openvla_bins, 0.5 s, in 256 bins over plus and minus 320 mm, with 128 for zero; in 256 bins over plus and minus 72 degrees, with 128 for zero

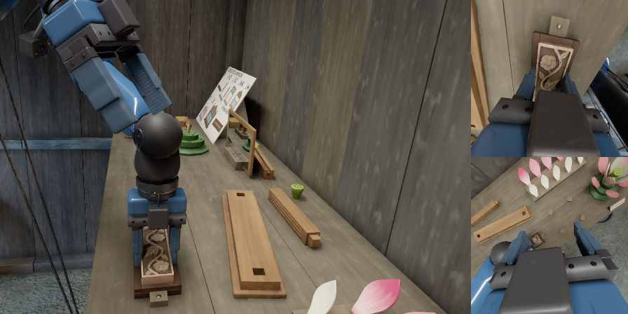R -109 -56 438, 49 85 18, -18 30 -94, 94. L -142 176 672, -8 95 32, -96 0 -26, 51. Base. Camera 423, 8 -95 -31

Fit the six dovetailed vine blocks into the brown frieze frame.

128 128 128 128 128 128 255 128 127 128 128 128 128 184 128 128 128
